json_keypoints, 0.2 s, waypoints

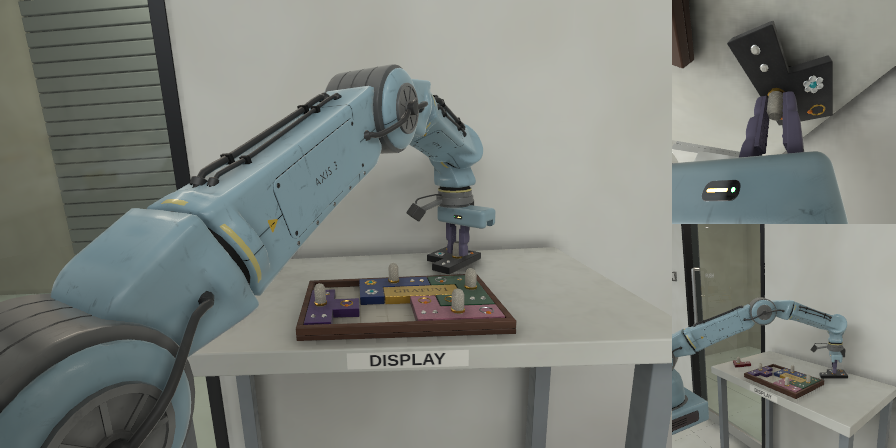R 649 -365 41, 0 0 -100, 78 63 0, 16. Camera -127 -173 284, 97 5 -23, 4 -100 -6
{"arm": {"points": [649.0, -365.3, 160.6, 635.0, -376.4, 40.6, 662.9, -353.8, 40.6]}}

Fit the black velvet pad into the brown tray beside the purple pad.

{"arm": {"points": [643.4, -361.0, 195.7, 632.9, -368.7, 75.7, 653.8, -353.0, 75.7]}}
